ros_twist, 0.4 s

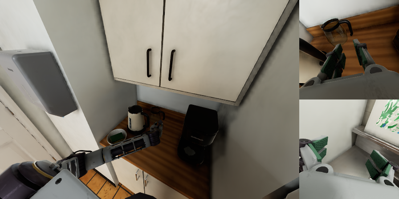R 452 -520 464, 72 60 -35, 58 -80 -17, 112. L 649 244 121, 86 19 -48, 22 -98 0, 34. Camera 104 40 724, 76 40 -52, 46 -89 0

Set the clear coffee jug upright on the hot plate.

right_twist: {linear: {x: 0.000, y: 0.000, z: 0.000}, angular: {x: 0.00, y: 0.00, z: 0.00}}
right_gripper: {position: 0.112}
left_twist: {linear: {x: 0.200, y: 0.009, z: -0.063}, angular: {x: 0.01, y: 0.00, z: -0.24}}
left_gripper: {position: 0.034}
